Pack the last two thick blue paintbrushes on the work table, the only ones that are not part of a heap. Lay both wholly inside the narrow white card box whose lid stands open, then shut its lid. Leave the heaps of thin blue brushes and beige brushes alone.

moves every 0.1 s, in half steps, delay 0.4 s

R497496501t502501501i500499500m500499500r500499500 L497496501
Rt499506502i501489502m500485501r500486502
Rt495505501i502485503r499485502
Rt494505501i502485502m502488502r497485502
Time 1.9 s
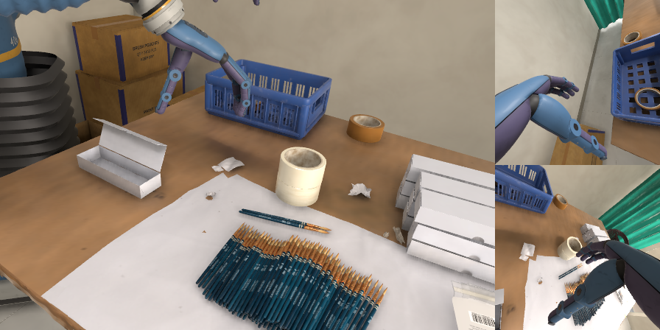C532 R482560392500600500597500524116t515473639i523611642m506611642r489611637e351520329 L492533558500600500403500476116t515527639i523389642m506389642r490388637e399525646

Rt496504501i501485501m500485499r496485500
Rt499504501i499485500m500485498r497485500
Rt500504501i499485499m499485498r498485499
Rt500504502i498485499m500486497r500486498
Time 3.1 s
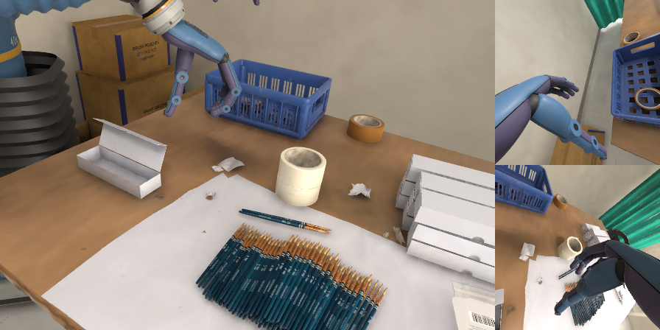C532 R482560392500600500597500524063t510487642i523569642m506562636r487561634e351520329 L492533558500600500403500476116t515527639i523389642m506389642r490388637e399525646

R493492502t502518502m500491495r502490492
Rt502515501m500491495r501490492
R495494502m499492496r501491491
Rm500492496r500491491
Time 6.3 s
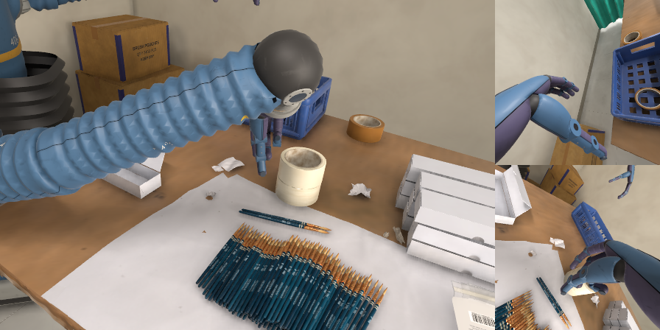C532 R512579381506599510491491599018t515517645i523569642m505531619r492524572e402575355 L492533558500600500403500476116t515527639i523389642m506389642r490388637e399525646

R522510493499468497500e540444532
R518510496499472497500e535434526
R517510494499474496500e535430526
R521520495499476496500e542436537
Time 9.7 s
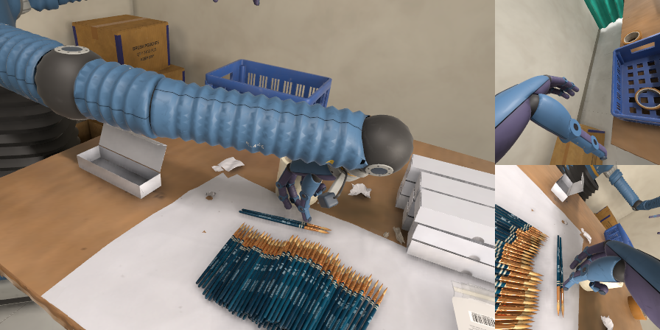C532 R533605379503599513435492576018t515526645i523569642m506549642r492524572e431548382 L492534558500600500403500476116t515527639i523389642m506389642r490388637e399525646

R484500509497504501500t501503500
R484502509497506501500t502504500
R485504507497508501500t503506500
R486504503497508503500
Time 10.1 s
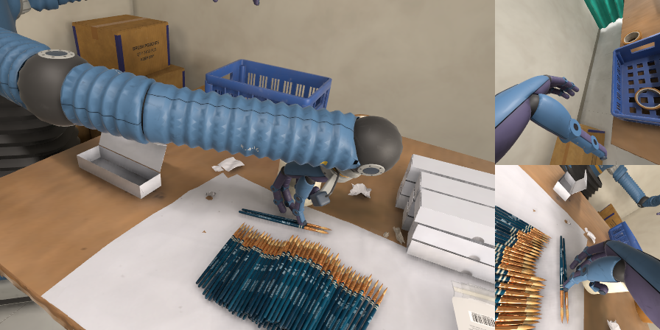C532 R531608380503600509435495576019t514525644i523569642m506549642r492524572e428548377 L492533558500600500403500476116t515527639i523389642m506389642r490388637e399525646

R487504502495508502500t504505500
R487504500495506502500
R487504500495506502500t502501500
R489504500495506502500t501498500
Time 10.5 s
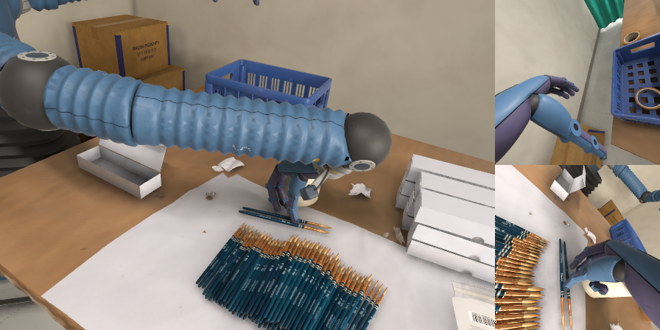C532 R528608381503600506439497579018t514526644i523569642m506549642r492524572e424548372 L492533558500600500403500476116t515527639i523389642m506389642r490388637e399525646

R492504499497504503500t500495500
Rt500493500
Rt500492500
Rt500491500
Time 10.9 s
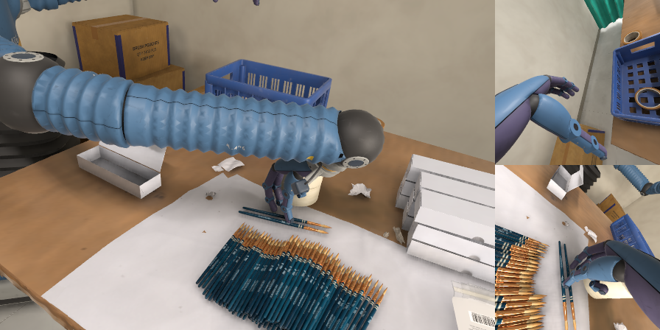C532 R526608381502600501442500582015t516529644i523569642m506549642r492524572e421547369 L492534558500600500403500476116t515527639i523389642m506389642r490388637e399525645

Rt501492500
R496502499t501494500
Rt501496500
R497502497t501499500
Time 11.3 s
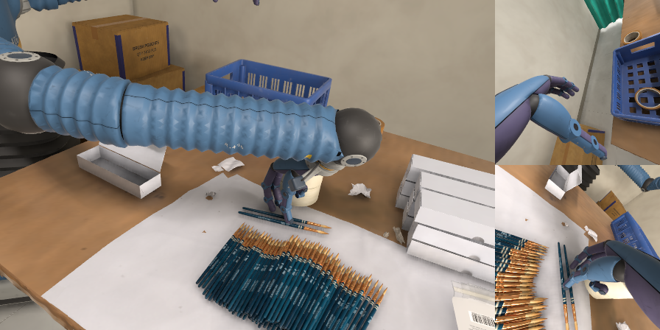C532 R526608381501600500444501583018t515526644i523569642m506549642r492524572e421547368 L492533558500600500403500476116t515527639i523389642m506389642r490388637e399525645

Rt501502500
Rt501504500
Rt501505500
hold
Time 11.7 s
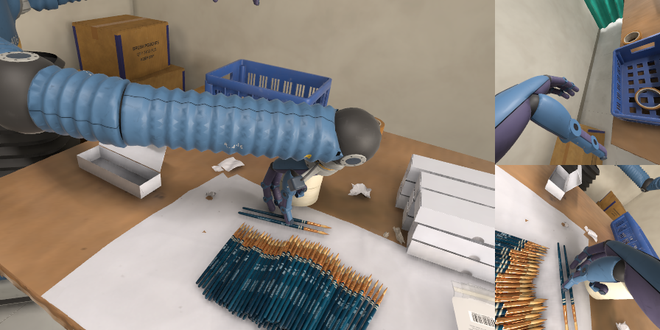C532 R525608381501600500444501583020t515524644i523569642m506549642r492524572e420547368 L492533558500600500403500476116t515527639i523389642m506389642r490388637e399525645

hold
Rt502501500m501500501
Rt503500500
R496500501t503498500
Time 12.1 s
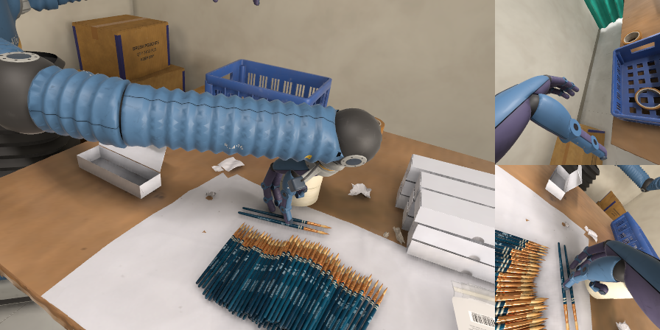C532 R525608381501600500444501583017t514527644i523569642m506549642r492524572e420547368 L492533558500600500403500476116t515527639i523389642m506389642r490388637e399525645

R497496503t503497500m500502501
R498494506t502495500
R499494508t501495500m499502500
R498496510t499495500m499500499
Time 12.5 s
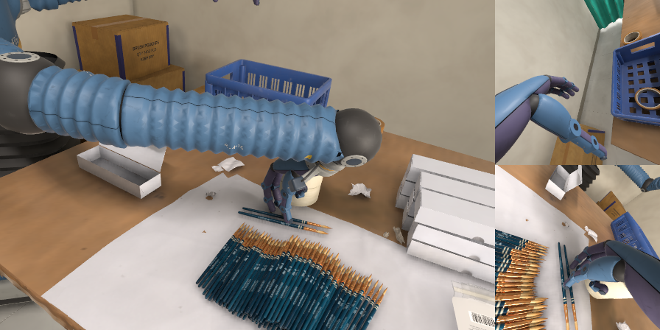C532 R526608381501600500444500583015t515528644i523569642m506548642r492524572e420547368 L492533558500600500403500476116t515527639i523389642m506389642r490388637e399525645

R498500510t497497500m500499499
R498502506t495500500
R499504504t495503500
R497504501t497506499
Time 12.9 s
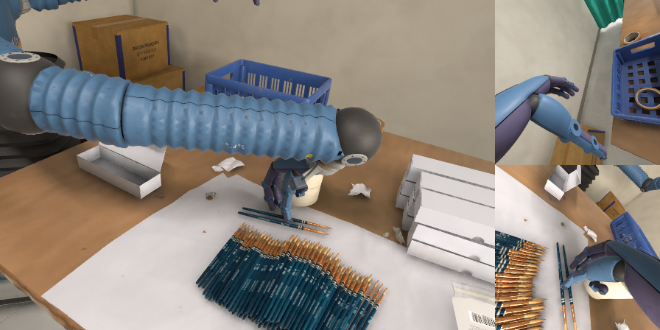C532 R526608382500600500444500583019t517525644i523569642m506550643r492524572e421547368 L492533558500600500403500476116t515527639i523389642m506389642r490388637e399525646

R496500499t501504500
R494496493t505505500
R495496492t508503500
R495496492t509502500
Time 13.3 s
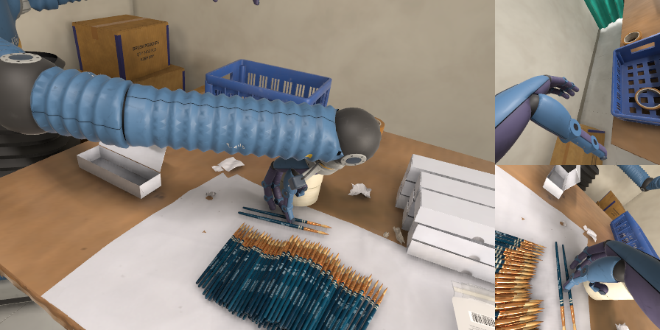C532 R526609383500600500444500583020t512524644i523569642m506549642r492524572e421548369 L492533558500600500403500476116t515527639i523389642m506389642r490388637e399525646

Rt507499500
Rt502495500
Rt495491500
Rt488489500
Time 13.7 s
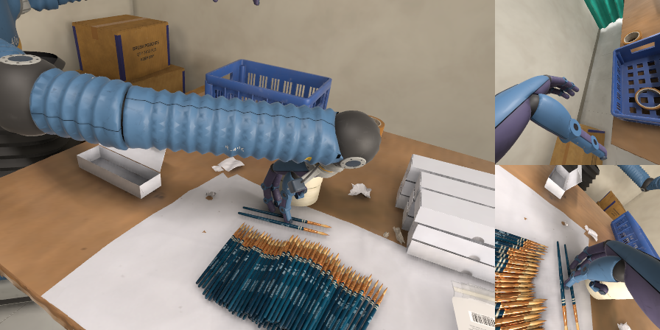C532 R526609381500600500444500583015t516529644i523569642m506549642r492524572e421548368 L492533558500600500403500476116t515527639i523389642m506389642r490388637e399525646

Rt485489499
R497498501t486494498
Rt493502499
Rt502506500
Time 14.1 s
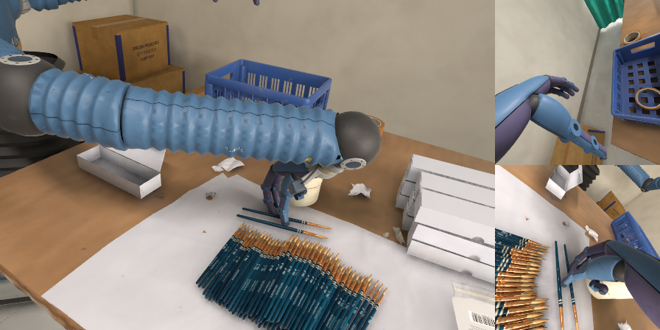C532 R525609381500600500444500583017t520527644i523569642m506549642r492524572e420548368 L492533558500600500403500476116t515527639i523389642m506389642r490388637e399525646

Rt513503501
Rt513501501
Rt513498501
Rt512498500
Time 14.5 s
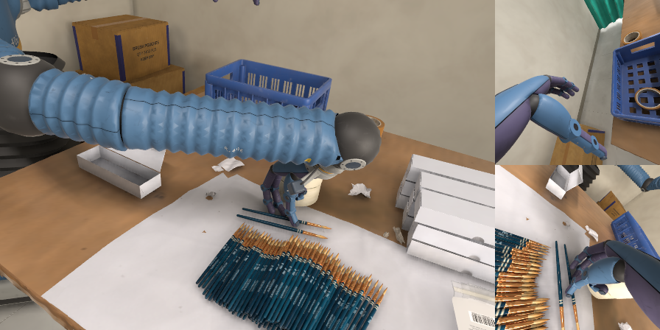C532 R525609381500600500444500583025t504519643i523569642m506549642r492524572e420548368 L492533558500600500403500476116t515527639i523389642m506389642r490388637e399525646

Rt509515499
Rt501517499
Rt490516498
Rt489509498
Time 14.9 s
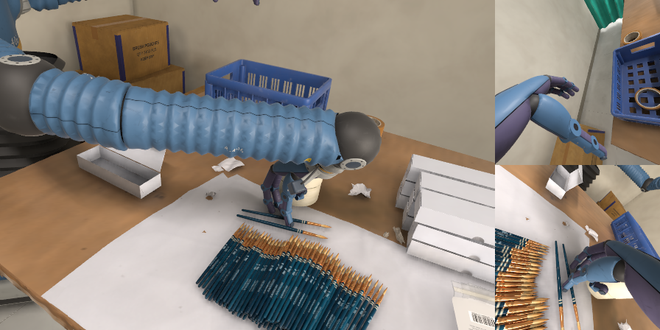C532 R525609381500600500444500583022t516522644i523569642m506549642r492524572e420548368 L492533558500600500403500476116t515527639i523389642m506389642r490388637e399525646

Rt489507498
Rt489506498m500498500
Ri501500500m499496499
R497498501t493504498m499493498
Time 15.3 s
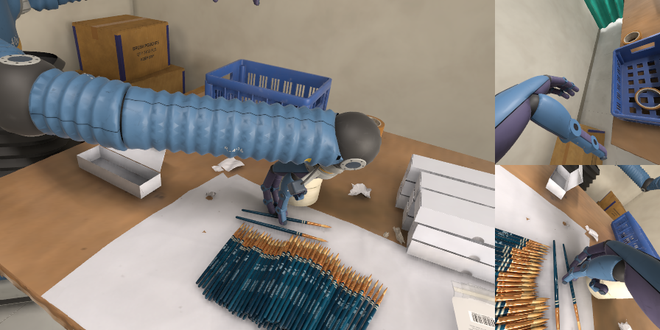C532 R525609381500600500444500583008t520536644i523569642m506549642r492524572e420548368 L492533558500600500403500476116t515527639i523389642m506389642r490388637e399525646

Rt498503499m500490496
Rt504502500m501488494
hold
Rt507502500i499500500m500495496
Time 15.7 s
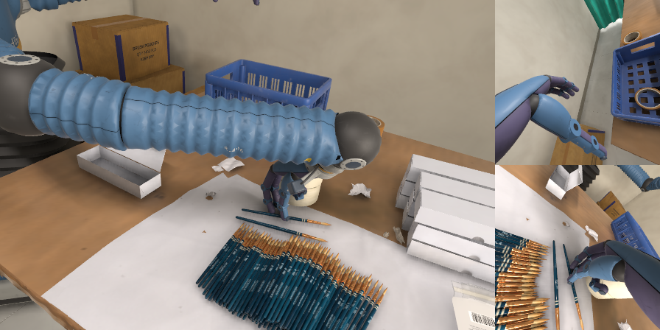C532 R525609381500600500444500583006t511540642i523569642m506552644r492524572e420548368 L492533558500600500403500476116t515527639i523389642m506389642r490388637e399525646

Rt507502500m499495496
R496498501m498494495
R497492501t501502500m499494496
R497484501t496506499e514494514
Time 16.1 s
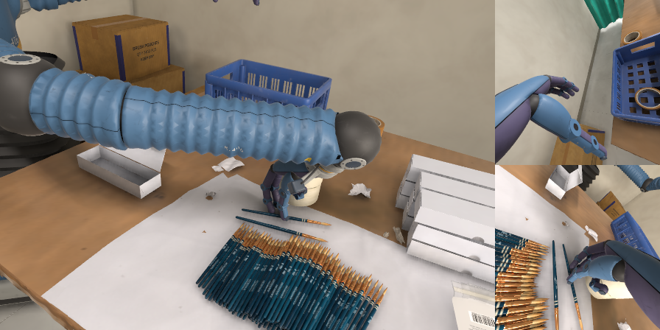C532 R525609381500600500444500583006t515539643i524569642m507551644r492524572e421548368 L492534558500600500403500476116t515527639i523389642m506389642r490388637e399525646

R497474501t491509498m500498501
R496474501t497506499m501504504
hold
hold
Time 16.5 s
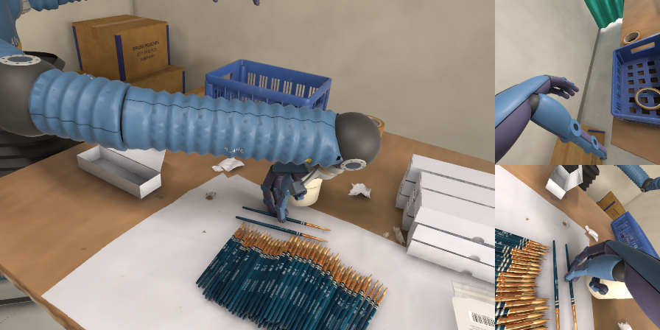C532 R525609381500600500444500583003t521540643i523569642m505547640r492524572e421548368 L492533558500600500403500476116t515527639i523389642m506389642r490388637e399525646

hold
Rm500502501
Rt497478502m499489493
Rt498478502m499487492
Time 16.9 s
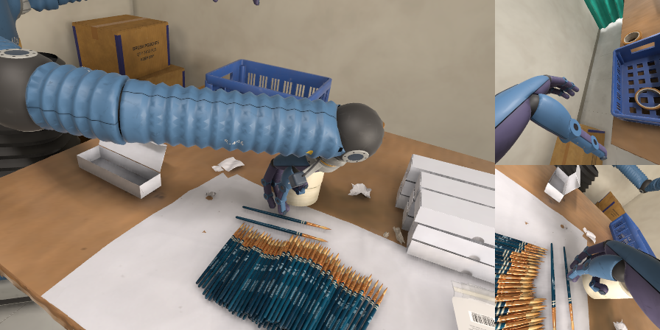C532 R525606381500600500444500583000t518547642i523569642m506547641r492524572e420546368 L492533558500600500403500476116t515527639i523389642m506389642r490388637e399525646

Rt498478502m499489492
Rt498486500m500494494
Rm500497495
Rm500498495
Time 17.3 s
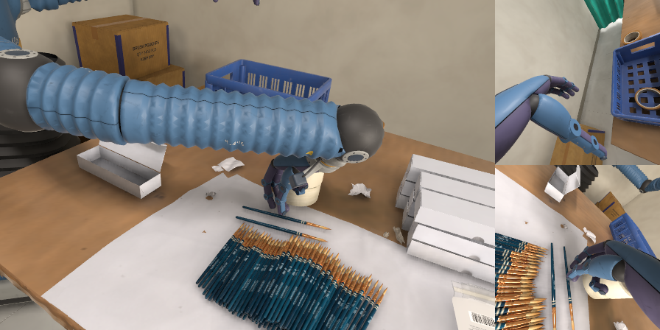C532 R525606381500600500444500583000t518543643i523569642m506545640r492524572e420546368 L492533558500600500403500476116t515527639i523389642m506389642r490388637e399525646

Rm500498495
Rm500498495
Rm500498495
Rm500498495
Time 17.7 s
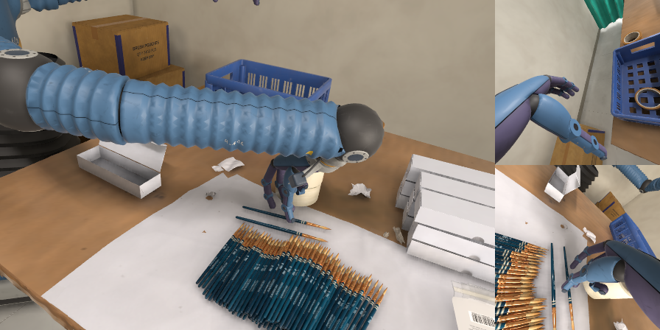C532 R525606381500600500444500583016t516520644i523569642m505533630r492524572e420546368 L492533558500600500403500476116t515527639i523389642m506389642r490388637e399525646

Rm500498495
Rm500498495
Rm500498495
Rt499507500m500510509
Rm500510509
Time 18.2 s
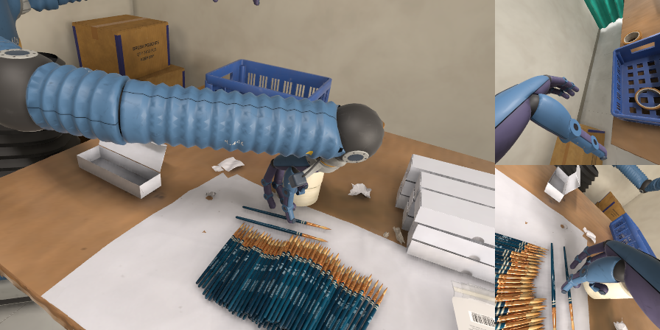C532 R525606381500600500444500583016t515519644i523569642m505531623r492524572e420546368 L492533558500600500403500476116t515527639i523389642m506389642r490388637e399525646

Rm500510509
Rm501506506
Rm501504505
Rm500503504
Rm500503504
Rm500502504
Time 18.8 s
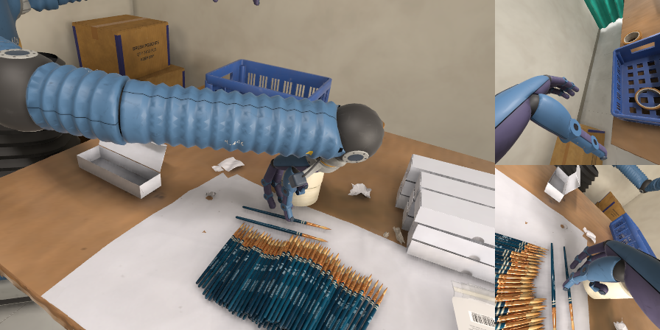C532 R525606381500600500444500583014t515526644i523569642m505540629r492524572e420546368 L492533558500600500403500476116t515527639i523389642m506389642r490388637e399525646

Rm500502504
Rm500502504
Rm500503504
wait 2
R497500503503502499500
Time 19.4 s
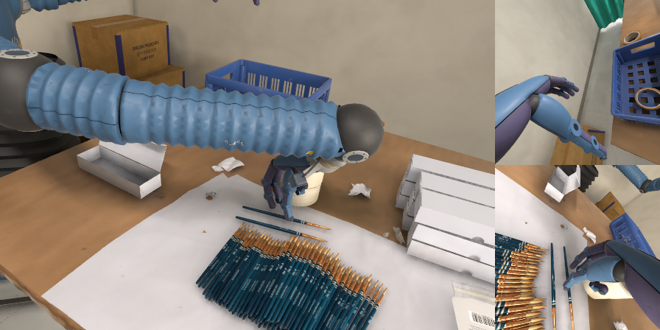C532 R525606381500600500444500583017t515526644i523569642m506547640r492524572e420546368 L492533558500600500403500476116t515527639i523389642m506389642r490388637e399525646

R499504504503504499500
R499508502503506499500
R499506502502506501500
R496504499497504501500
R496502499
R496500499
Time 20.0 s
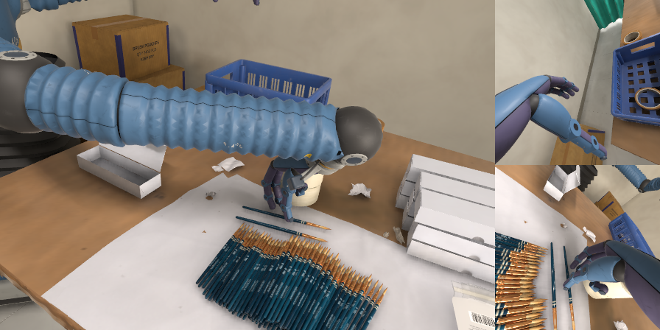C532 R525607381501600501445499584018t515526644i523569642m506549642r492524572e420547368 L492533558500600500403500476116t515527639i523389642m506389642r490388637e399525646

R496500501498500499500
Rt501501500
Rt502501500
Rt503502500
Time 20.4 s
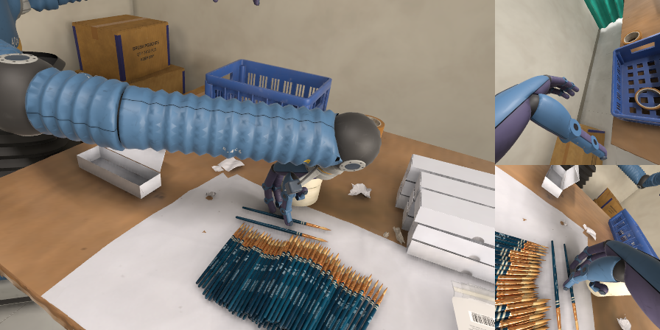C532 R526609380500600501447500585018t514526644i523569642m506549642r492524572e420548367 L492533558500600500403500476116t515527639i523389642m506389642r490388637e399525646

hold
Rt503509499
Rt501513499
Rt499512499i501499501
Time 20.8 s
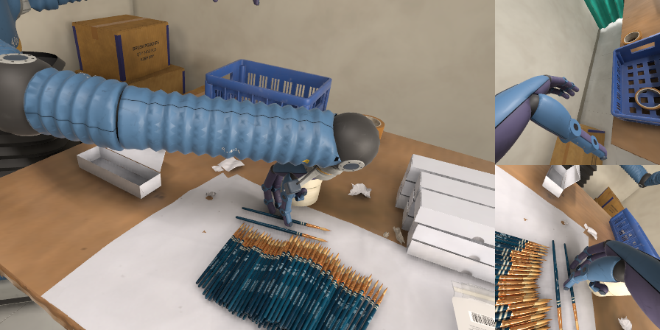C532 R525609380501600500447500585017t514527644i523569642m506549642r492524572e420548367 L492533558500600500403500476116t515527639i523389642m506389642r490388637e399525646

Rt497508499
Rt496506498i501498500m501499499
Rt496505499
Ri500499499m501496498
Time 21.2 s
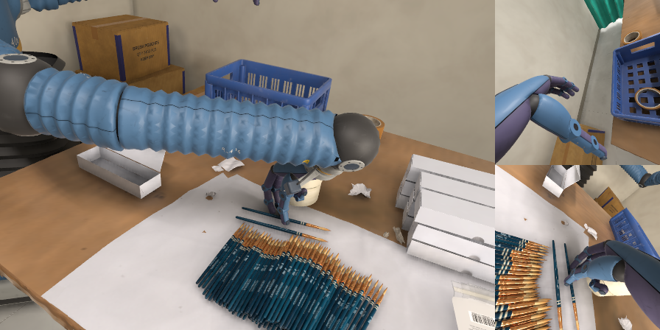C532 R525609380500600500447500585009t517536644i523569642m506549642r492524572e420548367 L492533558500600500403500476116t515527639i523389642m506389642r490388637e399525646

Rt498504499i499500499m500494497
Rm499492496
Rt502505499i500501500m499498499
Rm499496499
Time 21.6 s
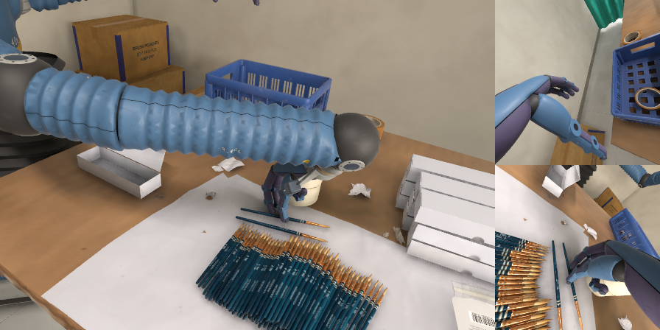C532 R525609380500600500448500585006t515539643i524569642m507551643r492524572e420548367 L492533558500600500403500476116t515527639i523389642m506389642r490388637e399525646

Rt502504499m499495498
Rm499493497
Rt499502500m500492497
R497494501t498502499m501491496
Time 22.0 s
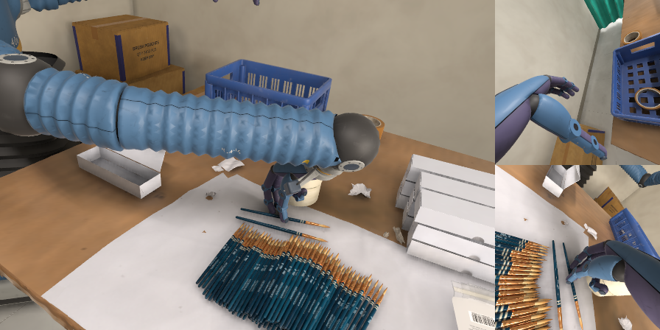C532 R525609380500600500448500585005t516540643i523569642m506551643r492524572e420548367 L492533558500600500403500476116t515527639i523389642m506389642r490388637e399525646

R497490501t496502499
R497480501
R497472503t498504499m500500498
R497478503t496504499m499500497
R497488503t495504499
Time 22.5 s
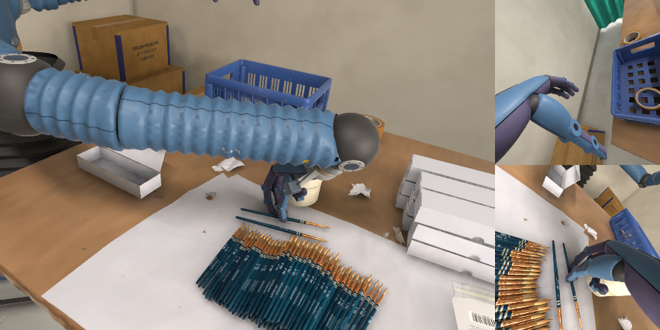C532 R525609380500600500447500585004t518540643i523569642m506549643r492524572e420548367 L492533558500600500403500476116t515527639i523389642m506389642r490388637e399525646

Rt494503499m499495496
Rt495502499m500491496
Rt497502499m500489495
R490490503
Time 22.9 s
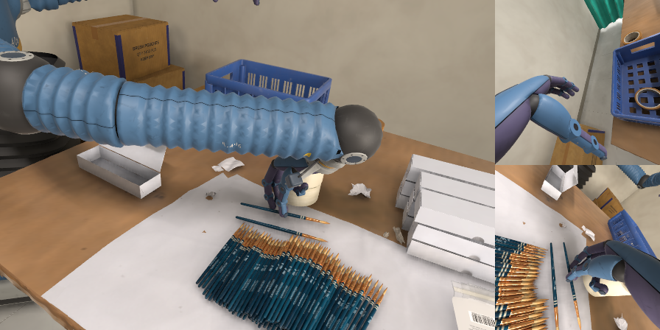C532 R525606380500600500447500585003t517542642i523569642m506552643r492524572e419546367 L492533558500600500403500476116t515527639i523389642m506389642r490388637e399525646

R483484505
R476478506
R469472508
R460468511
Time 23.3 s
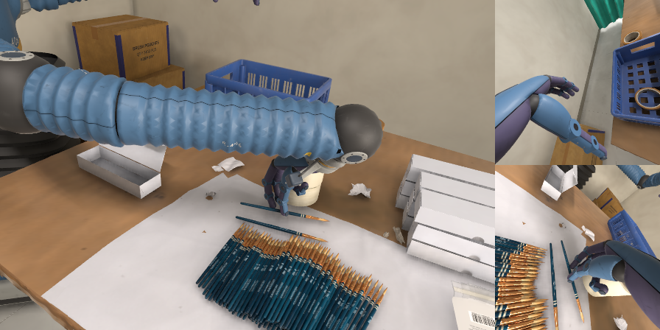C532 R525606380500600500447500585003t514543642i523569642m505553643r492524572e419546367 L492534558500600500403500476116t515527639i523389642m506389642r490388637e399525646

R450466514502500501500e461490467
R435470515507504498500
R424474517511508498500
R416484514514510497500
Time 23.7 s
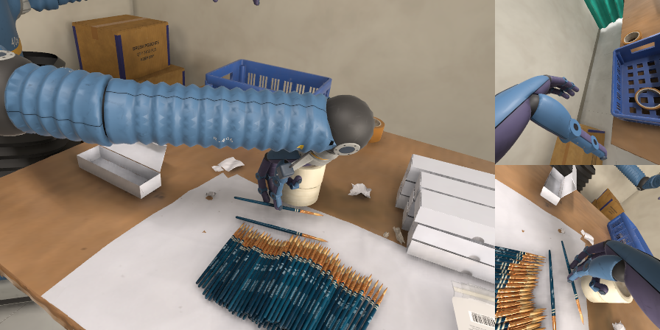C532 R521602381501600500447501585003t514543642i523569642m505552643r492524572e415545362 L492533558500600500403500476116t515527639i523389642m506389642r490388637e399525646

R415490516517510495500
R415492516517512494500
R415492516517512495500
R416492514517512495500
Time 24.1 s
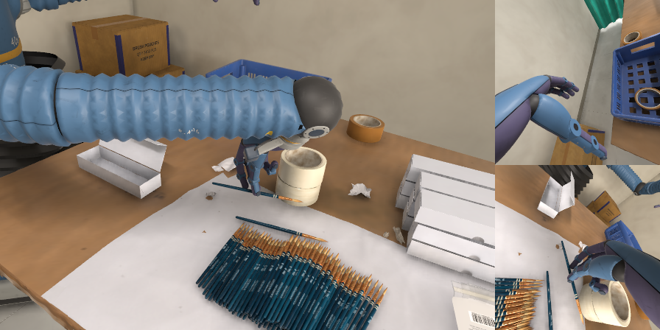C532 R508597384502600503450498586003t514543642i523569642m505552643r492524572e402544350 L492533558500600500403500476116t515527639i523389642m506389642r490388637e399525646

R415494516517510495500
R415492516517510494500
R415492516517512494500
R414494513517512495500
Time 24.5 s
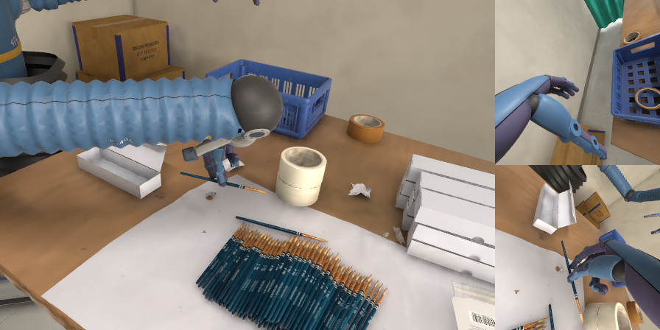C532 R491596388507599514457491590003t514543642i523569642m505552643r492524572e382545338 L492533558500600500403500476116t515527639i523389642m506389642r490388637e399525646

R414494513517510495500e412498474
R415494516517510495500e409502480
R417494517517510495500e411506482
R418496521514508497500e413500487
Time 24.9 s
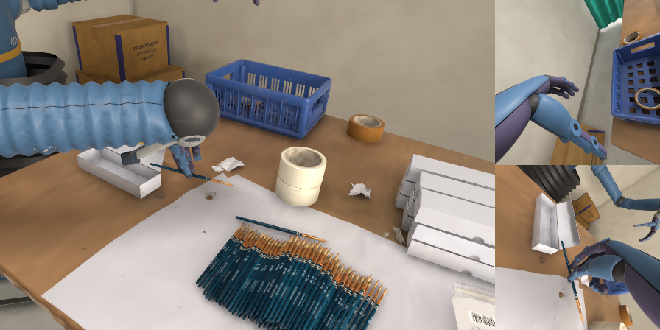C532 R474595392513596524464482591003t514543642i523569642m505552643r492524572e361545329 L492533558500600500403500476116t515527639i523389642m506389642r490388637e399525646

R419498524510506497500
R419506528504504499500
R424506532
R434504529
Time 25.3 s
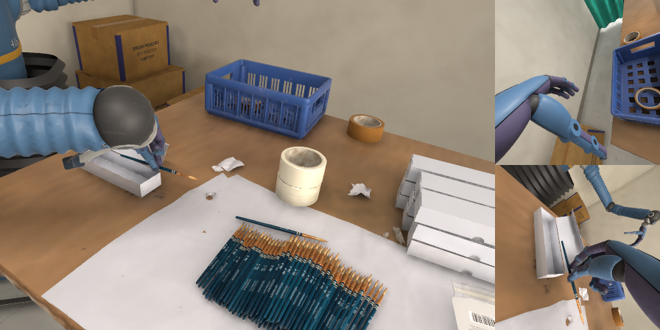C532 R456594395518593533470473592003t514543642i523569642m505552643r492524572e340545324 L492534558499600500403499476116t515527639i523389642m506389642r490388637e399526646

R446504525
R460502517
R472500511
R485498507
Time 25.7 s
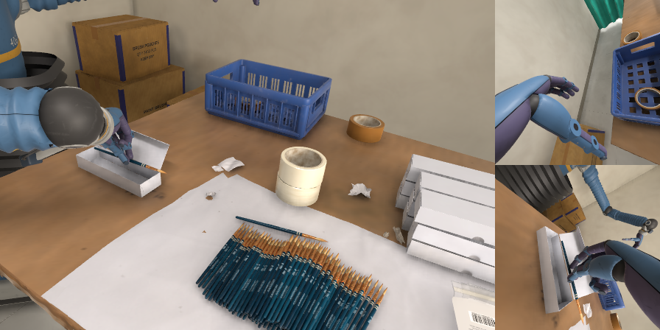C532 R440595401521591536473470591003t514543642i523569642m505552643r492524572e324544323 L492533558500600500403500476116t515527639i523389642m506389642r490388637e399526646

hold
hold
hold
hold
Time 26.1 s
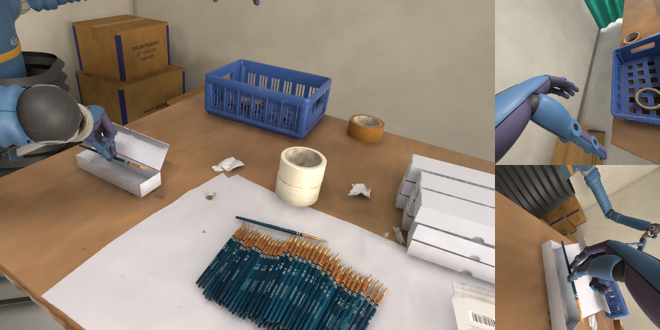C532 R431597405521591536473470591003t514543642i523569642m505552643r492524572e316543323 L492533558500600500403500476116t515527639i523389642m506389642r490388637e399526645

R499502508498502495500
R500508517495506490500
R501514520491506490500
R502518518487504495500
R504524512487504502500
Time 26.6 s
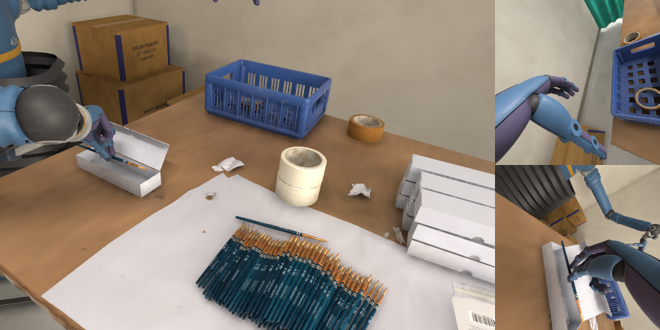C532 R430597405521591537473469591003t514543642i523569642m505552643r492524572e316543323 L492533558500600500403500476116t515527639i523389642m506389642r490388637e399526645

R501526509487502506500
R500524506489500507500e528506500
R499520504492500504500e522504499
R497516501495500502500e515504499
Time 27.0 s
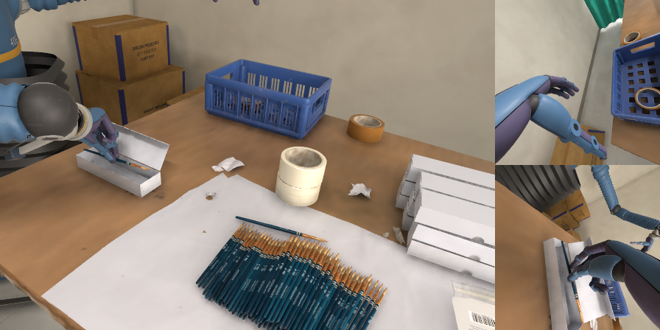C532 R431600409527592530474477594003t514543642i523569642m505552643r492524572e316542323 L492533558500600500403500476116t515527639i523389642m506389642r490388637e399526646

R497508501496500501500e513496500
hold
hold
R499492502500500500500
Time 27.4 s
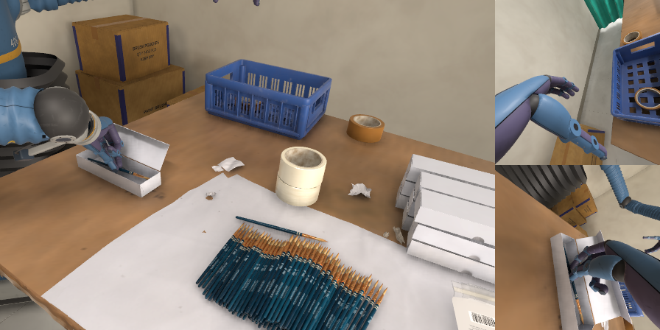C532 R432607409523595523476483596003t514543642i523569642m505552643r492524572e320542323 L492534558499600500403499476116t515527639i523389642m506389642r490388637e399526645

R497496501
Rt503490502m501495499
Rt505483502m501492497
Rt506480502m501490496
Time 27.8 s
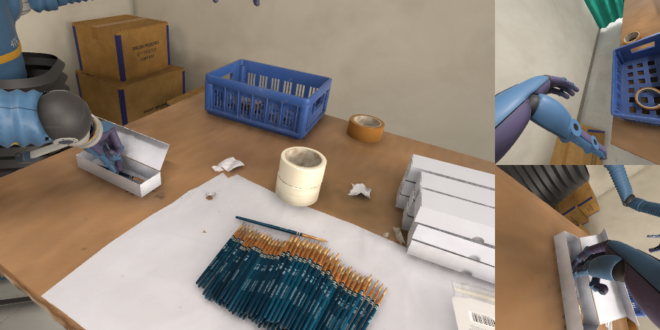C532 R432609409523595521476485596003t514543642i523569642m505552643r492524572e321542323 L492534558500600500403500476116t515527639i523389642m506389642r490388637e399526645

Rt504482501
Rt502490500m500501500
Rt498501499m500506502
Rt496514498
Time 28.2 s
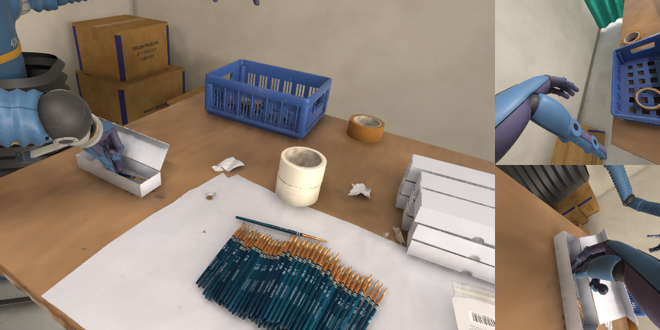C532 R432609409523595521476485596009t517535644i523569642m506548642r492524572e321541323 L492533558500600500403500476116t515527639i523389642m506389642r490388637e399526645

Rt494521497m499505502
Rt494521496
Rt497517496
Rt500507498m500496499
